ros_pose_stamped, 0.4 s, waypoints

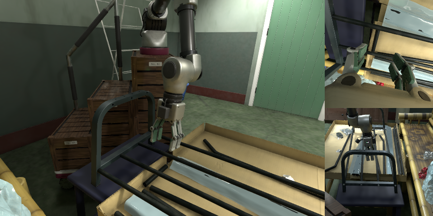R 241 -706 167, -15 -9 -98, 69 -72 -4, 70. Camera 151 -1261 506, 13 93 -36, 99 -13 2
pose: {position: {x: 0.2410, y: -0.7056, z: 0.1672}, orientation: {x: 0.924, y: 0.372, z: -0.087, w: 0.014}}
gripper: {position: 0.0698}

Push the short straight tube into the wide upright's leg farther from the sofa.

pose: {position: {x: 0.2421, y: -0.7068, z: 0.1415}, orientation: {x: 0.917, y: 0.388, z: -0.091, w: 0.015}}
